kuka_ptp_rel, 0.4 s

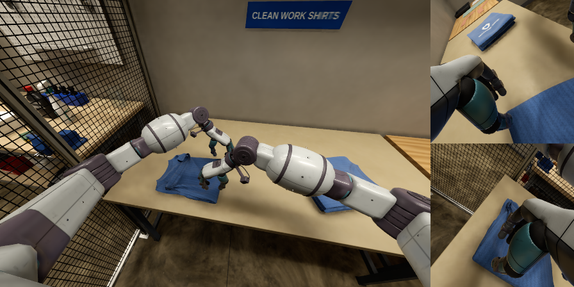R joints 78 34 -76 113 75 -60 -19, 528 84 105, 0 0 -100, -3 100 0, 41, tips 22 27 153, 30 89 154, 6 88 154. L joints 73 34 -55 86 87 -74 -50, 728 81 106, -1 0 -100, -2 100 0, 40, tips 22 -28 153, 30 -89 155, 6 -88 155. Torso joints 504. Base. Head 10 42. Camera 182 14 680, 73 13 -67, 17 -98 0

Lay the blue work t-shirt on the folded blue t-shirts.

R: PTP_REL {A1 0.01, A2 0.39, A3 -0.65, A4 -0.23, A5 0.33, A6 1.27, A7 -0.59}
R: GRIP(33.9)
R: SET_thumb({thumb_x 0.1, thumb_y 4.9, thumb_z 0.0})
R: SET_index({index_x 0.0, index_y -4.4, index_z -0.8})
R: SET_middle({middle_x 0.0, middle_y -5.7, middle_z 0.0})
L: PTP_REL {A1 -0.24, A2 -0.19, A3 -0.10, A4 -0.29, A5 -0.19, A6 0.26, A7 -0.26}
L: GRIP(33.6)
L: SET_thumb({thumb_x 0.0, thumb_y -4.5, thumb_z -0.1})
L: SET_index({index_x 0.0, index_y 5.1, index_z 0.0})
L: SET_middle({middle_x 0.1, middle_y 5.2, middle_z 0.0})
